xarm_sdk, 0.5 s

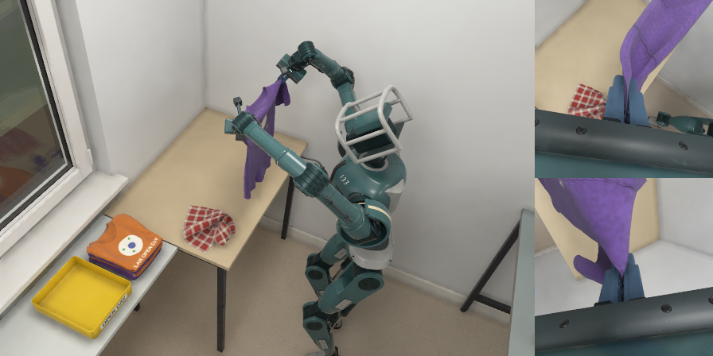R 401 -402 528, 46 -20 -87, 83 -26 50, 3. L 512 -62 528, 14 -68 -72, -99 -15 -6, 3. Base. Camera 338 1294 1649, 3 -71 -70, -99 -11 7
right.set_servo_cartesian([400.9, -401.6, 528.2, 150.1, 2.9, 70.8])
right.set_gripper_position(24)
left.set_servo_cartesian([512.0, -62.3, 528.5, -175.6, -43.9, -84.4])
left.set_gripper_position(23)
base.move(0.0, 0.0, 0.0)

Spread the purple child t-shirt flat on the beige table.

right.set_servo_cartesian([400.9, -401.6, 528.4, 150.1, 2.9, 70.8])
right.set_gripper_position(47)
left.set_servo_cartesian([511.9, -62.2, 528.6, -175.6, -43.9, -84.4])
left.set_gripper_position(39)
base.move(0.1, 0.0, 0.0)
